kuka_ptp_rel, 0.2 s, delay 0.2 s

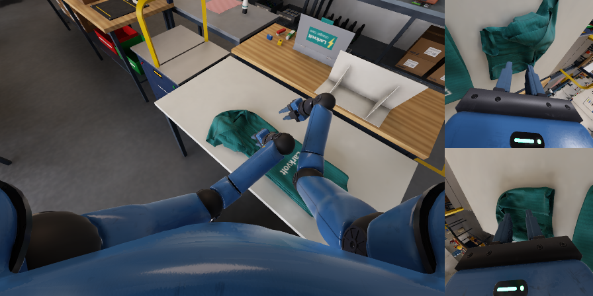R joints 19 30 79 29 -87 -149, 678 -314 186, 46 34 -82, -58 -58 -57, 30. L joints -53 29 77 -36 -93 -3, 526 -160 183, 58 20 -79, 58 58 58, 30. Torso joints 736. Base. Head 0 60. Camera 98 0 846, 50 0 -87, 0 -100 0

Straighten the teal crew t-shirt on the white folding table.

R: PTP_REL {A1 -0.01, A2 -0.02, A3 0.05, A4 -0.01, A5 -0.02, A6 0.02}
L: PTP_REL {A1 0.00, A2 -0.03, A3 0.06, A4 0.00, A5 -0.02, A6 -0.01}
SET_base({forward 10.4, left 16.6, turn_left -1.69})
